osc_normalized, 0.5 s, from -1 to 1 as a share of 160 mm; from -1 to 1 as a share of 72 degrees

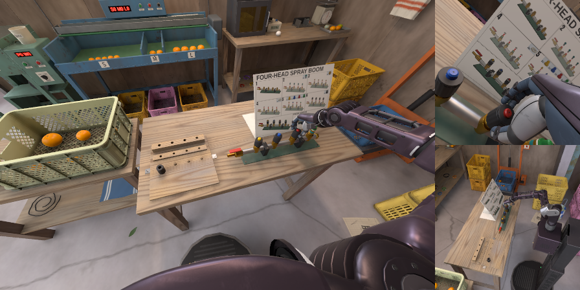R 498 -426 106, 0 0 -100, 100 3 0, 35, tips 13 15 105, 20 63 105, 5 63 105, -8 34 54, -18 32 48. Base. Head -9 52. Camera 125 -15 568, 61 -10 -79, -16 -99 0

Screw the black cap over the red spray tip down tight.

[0.001, -0.003, 0.001, -0.004, -0.003, 0.634, 0.39, 0.000, 0.038, 0.000, 0.000, -0.031, 0.000, 0.000, -0.032, 0.000, -0.002, -0.001, 0.006, 0.000, -0.003, 0.006, 0.000, 0.000, 0.000, 0.000, 0.000]
